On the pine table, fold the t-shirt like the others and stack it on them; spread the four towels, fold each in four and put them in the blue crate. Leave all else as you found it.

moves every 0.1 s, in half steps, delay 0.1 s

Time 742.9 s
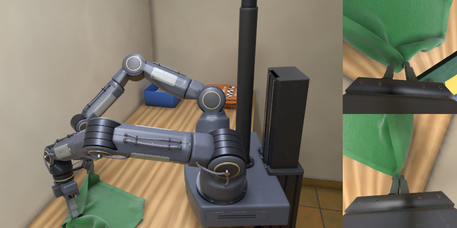C525 R405692514500600500400500502003e459589551 L403695457512597479560476424020e450600425

hold
L501498498499500502490
hold
L503498499500500500500
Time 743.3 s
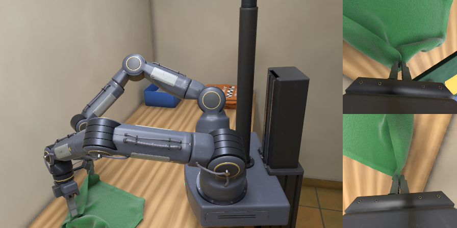C525 R405692514500600500400500502003e459589551 L403694456512597479560476424009e450600425

hold
L503498499500500500495
L503498499500500500495
hold
hold
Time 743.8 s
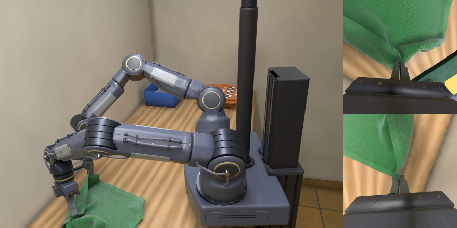C525 R405692514500600500400500502003e459589551 L403694456512597479560476424003e450600425

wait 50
R503484499 L503484499
R503470499 L503468499502498501500
R506452499 L504450500502496501500e506478487
R507442500 L507440497502494501500
